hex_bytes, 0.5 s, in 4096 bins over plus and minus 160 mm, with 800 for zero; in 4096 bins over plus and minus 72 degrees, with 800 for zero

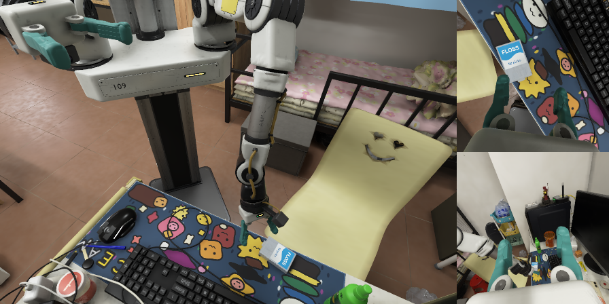R -151 100 267, 88 7 -46, -46 -4 -89, 72. L 87 566 252, 17 90 -40, -94 1 -35, 72. Camera 655, 1 72 69, 100 -2 0

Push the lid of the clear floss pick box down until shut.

8007FF8048008008000006CE7FA5B3800800800000
